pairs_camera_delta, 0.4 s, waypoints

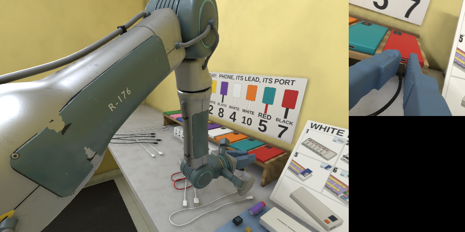R 279 154 625, 86 -3 51, 50 26 -83, 10. Base. Camera 426, 4 -96 -28

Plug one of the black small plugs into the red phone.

position x=+11 y=+0 z=+3 rotation rx=-0.8 ry=+1.8 rz=+2.6 grip=-9 | base forward=+0 left=-1 turn_left=+0.0
